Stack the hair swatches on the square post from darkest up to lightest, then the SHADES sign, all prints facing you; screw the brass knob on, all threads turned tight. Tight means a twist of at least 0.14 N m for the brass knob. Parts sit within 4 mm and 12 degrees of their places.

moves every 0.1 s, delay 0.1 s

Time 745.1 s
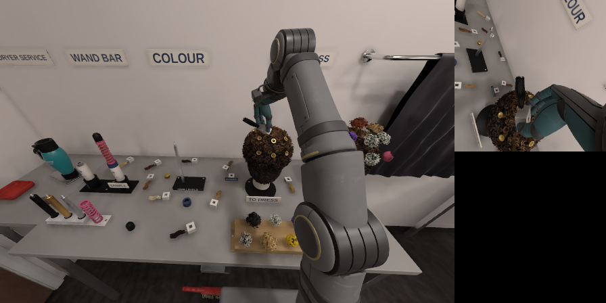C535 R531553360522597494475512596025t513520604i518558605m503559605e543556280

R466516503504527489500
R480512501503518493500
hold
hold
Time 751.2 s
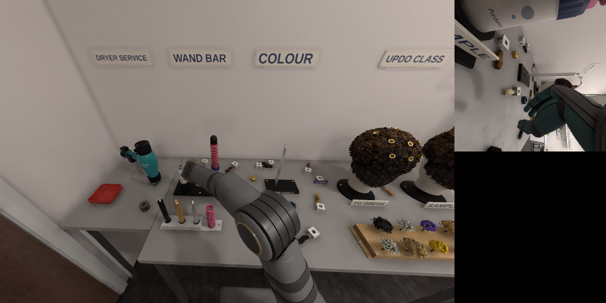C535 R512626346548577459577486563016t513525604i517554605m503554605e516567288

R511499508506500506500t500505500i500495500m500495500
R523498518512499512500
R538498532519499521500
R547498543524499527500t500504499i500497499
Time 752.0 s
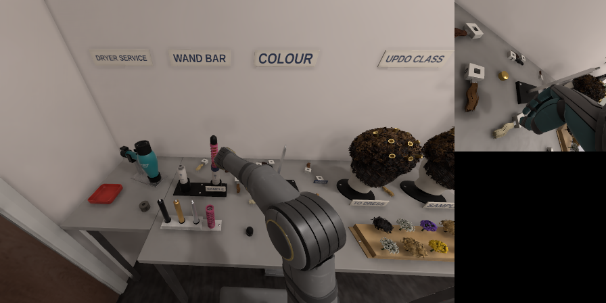C535 R528627365516598486580495559004t513531604i517547605m503548605e528561283

R531499577522505527500m500501501
R528501580522505526500
R525502581522505526500
R523504581522505525500
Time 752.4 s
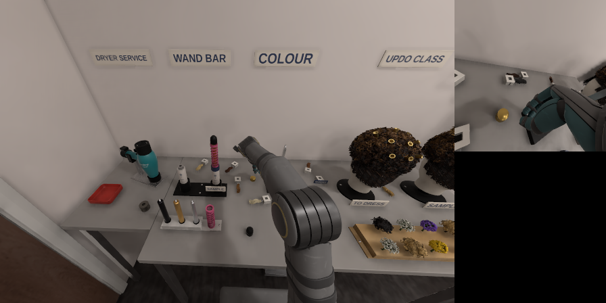C535 R536627388488599508583505555006t513530604i517549605m503549606e532564290

R521508576521504523500
R519512569520503520500
R514517551515502515500
R509520533510501509500
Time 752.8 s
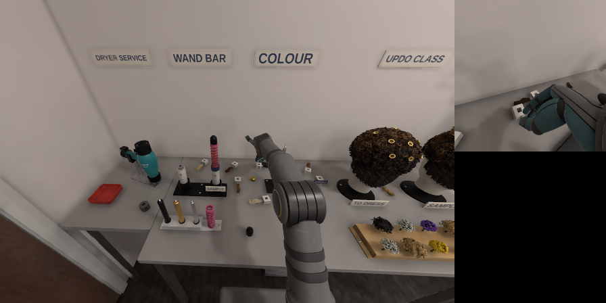C535 R541629411467590529584514553006t513530604i517549605m503549606e536572302

R505518517506501505500
R502512508
hold
hold
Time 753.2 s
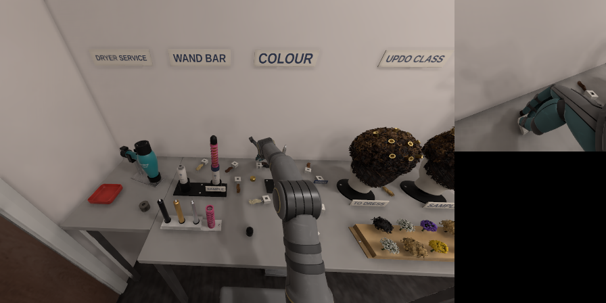C535 R543634417462585535583515553006t513530604i517549605m503549606e539577307

hold
R501501500
hold
hold
R500506500
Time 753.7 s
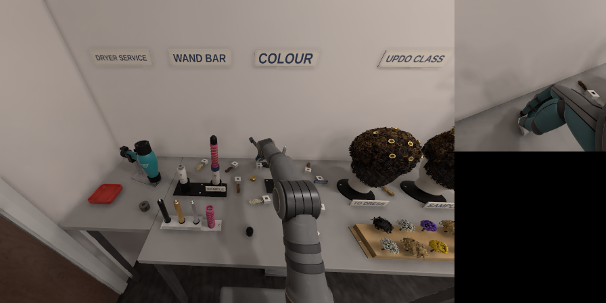C535 R543634418462585536583515553006t513530604i517549605m503549606e539577307

R499512500
R499515500
R499515500
R500512500
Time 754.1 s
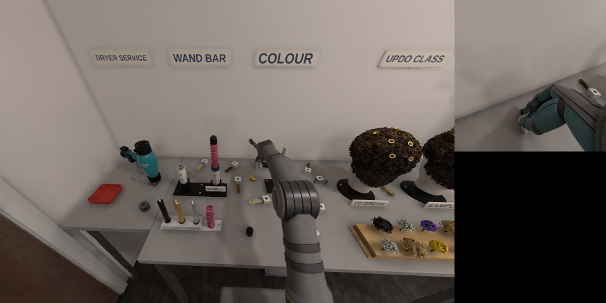C535 R543637418462585536583515553006t513530604i517549605m503549606e538578308

R500509500
hold
R499503500
R495501498
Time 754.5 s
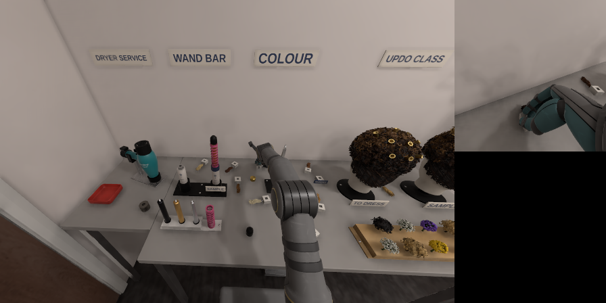C535 R543640418462585536583515553006t513530604i517549605m503549606e538578309

R490501496
R484501494
R481501493
R480501492m500501500
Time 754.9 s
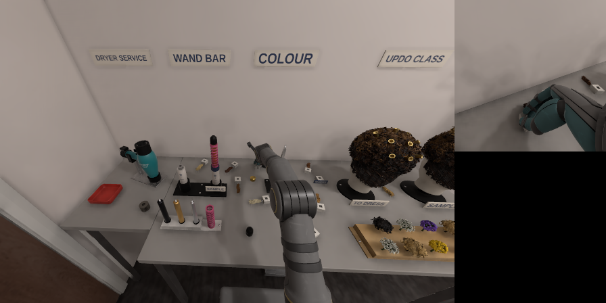C535 R540640417462585536583515553006t513530604i517549605m503548605e537578308

R479501492
R480501492
R482500493
R487498495
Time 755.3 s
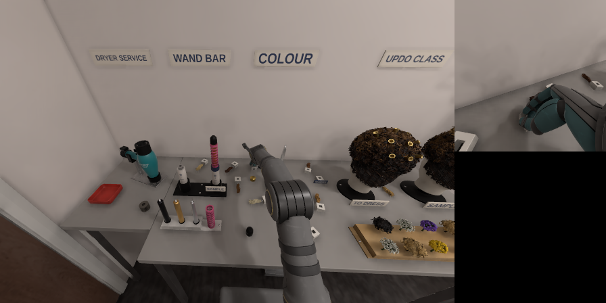C535 R534640415462585536583515553006t513530604i517549605m503548605e533576306

R492495497t500496500i500504500m500505500
R497489499t500493500i500507500m500509500
R500483500m500507500
R500484500
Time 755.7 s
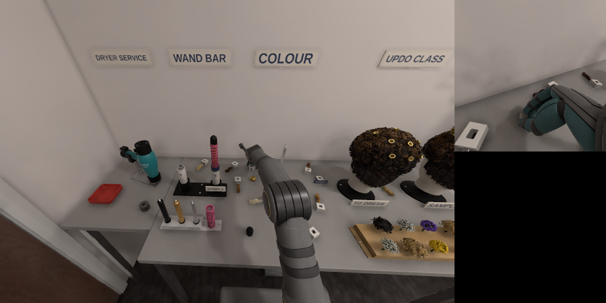C535 R531640413462585536583515553010t513528604i517550605m503551605e532575305

Rm500500501
Rm500499500
hold
hold
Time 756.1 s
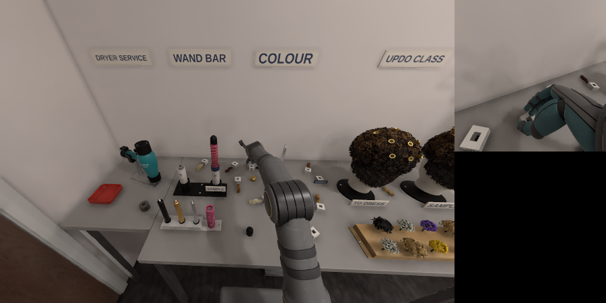C535 R531635413462585536583515553020t513523604i517556605m503556605e532574304

hold
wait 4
R499489500497495497500t500493500i500506500m500507500
R498479500493489493500t500488500i500511500m500512500
R495475500486478485500
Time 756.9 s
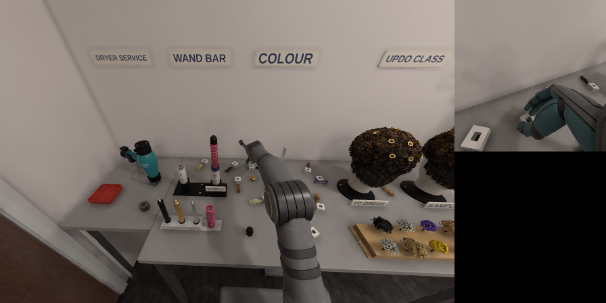C535 R531634413462586534582515555025t513520604i517558605m503558605e532574304

R492477499480469476500
R490483499478461468500
R488489499479456463500
R488494500483454459500
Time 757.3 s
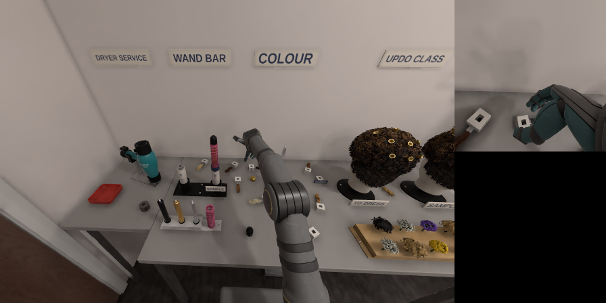C535 R528628412478597507565509576043t513512604i517567605m503567605e534579308

R488500501487454458500
R492510504491457459500
R498520505495462462500
R505527505497473473500
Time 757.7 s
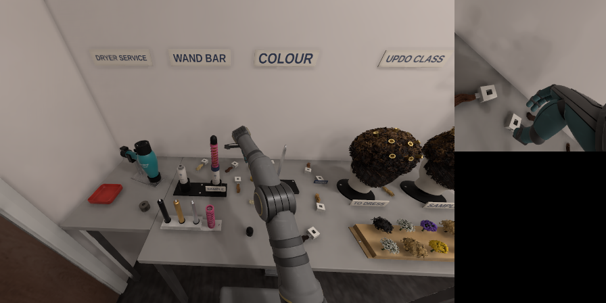C535 R527628412516598493531502595043t513511604i517567605m503567605e529586313

R508528503499484484500
R509522501
R506514500
R504507499
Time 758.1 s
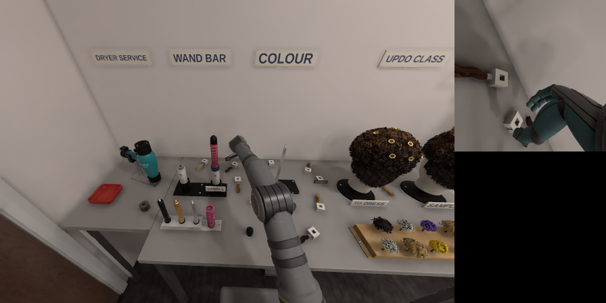C535 R529636414540591497508500600043t513511604i517567605m503567605e527585312

hold
hold
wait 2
R503505499500497500500
R506510498500495500500
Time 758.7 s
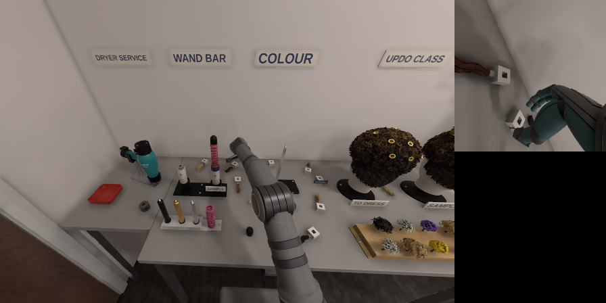C535 R530638413540591497507500600043t513511604i517567605m503567605e527585312

R509515498500495500500
R509516499t500503500i500498500m500497500
R508515500t500509500i500492500m500492500
R506511500t500512500i500488500m500488500
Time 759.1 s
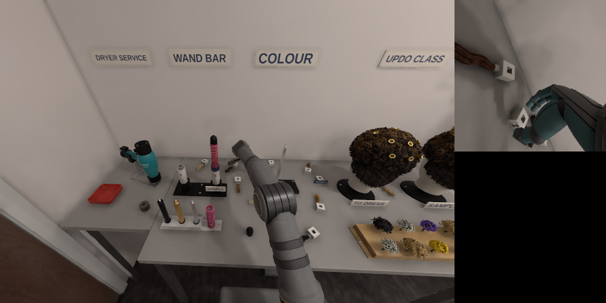C535 R531640413541591499503500600043t513511604i517567605m503567605e529583311

Rt500511500i500489500m500489500
Rt500503500i500499500m500499500
Rt501507499i500498499m500500499
Rt501513497i500495498m500499498
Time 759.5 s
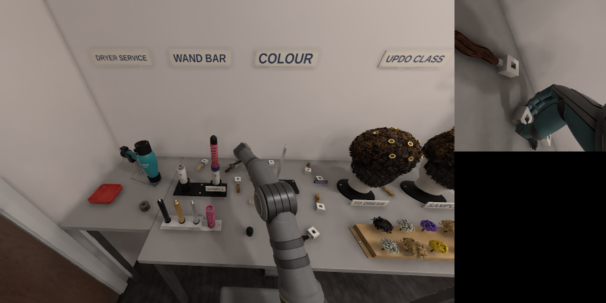C535 R533644413541591499503500600026t513519605i517558606m503558606e529584311

Rt501512497
Rt501513497i500491498m500495499
Rm500494499
hold
R501498500
R501487500
R501471499
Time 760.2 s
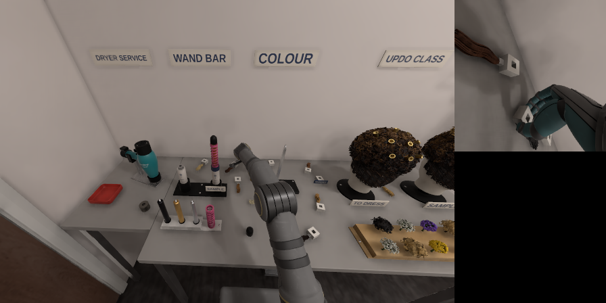C535 R533644413541591499503500600025t513521604i518558605m503559605e529584311

R504450495
R508434490
R515423483
R520419477
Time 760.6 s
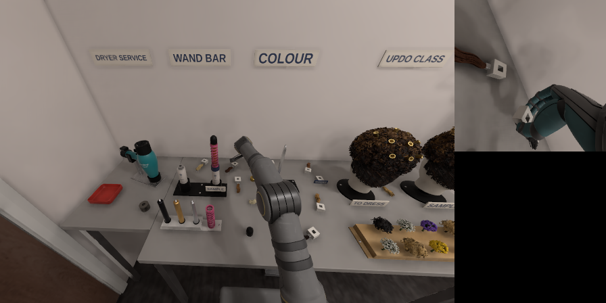C535 R534633412541591499503500600025t513521604i518558605m503559605e530580309

R523418472
R526419469
R527420466
R528421464500501500500
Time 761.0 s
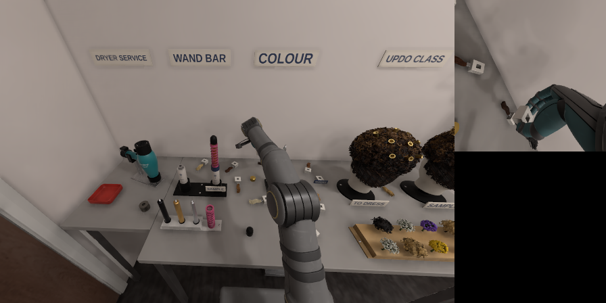C535 R540608405540591499503500600025t513521604i518558605m503559605e534572302

R530423461
R532428457
R534442452499501500500
R534460450
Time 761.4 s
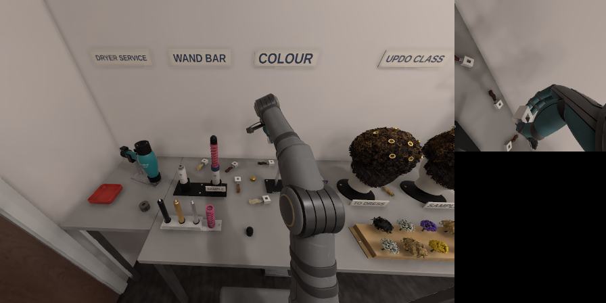C535 R547588395540591499503499600025t513521604i518558605m503559605e538565293

R527485459
R518504472
R509512485
R504511494
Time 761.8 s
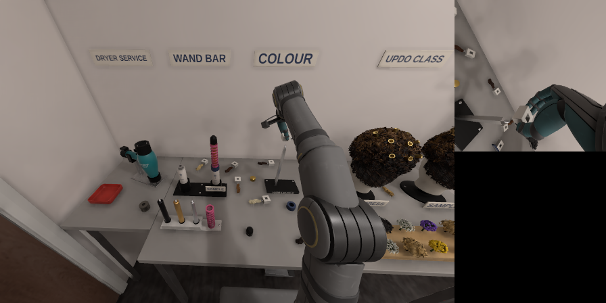C535 R557577381540591499504500600025t513521604i518558605m503559605e540559282

R502506498
hold
hold
hold
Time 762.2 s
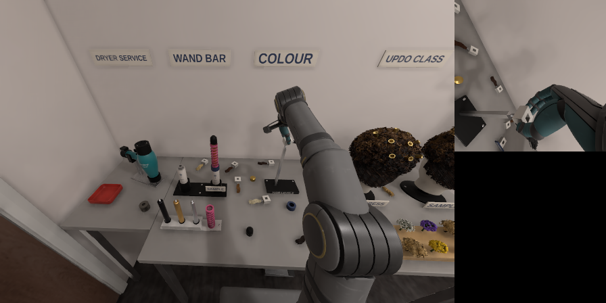C535 R558579379540591498504500600025t513521604i518558605m503559605e540558279

hold
R499502501
R498503501
R497504501
R498504501
R499504500
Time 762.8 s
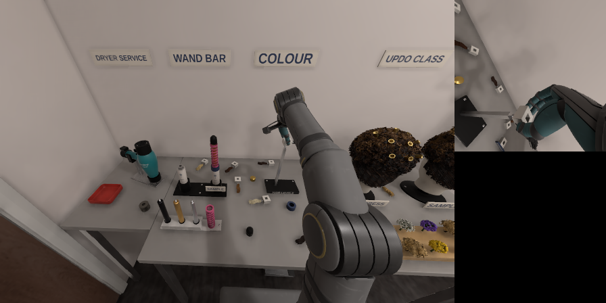C535 R557580379540591498504500600025t513521604i518558605m503559605e540558279

R500505500
R501506500
R501507500
R501507500
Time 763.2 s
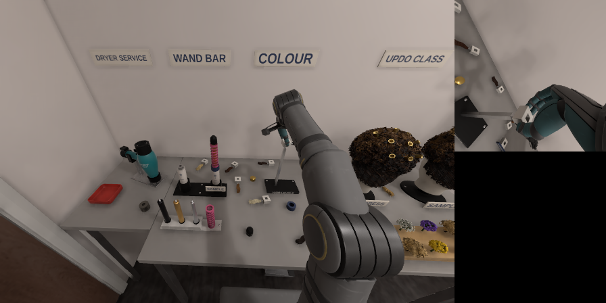C535 R557582379540591498504500600025t513521604i518558605m503559605e540558278

R501506500
hold
hold
hold
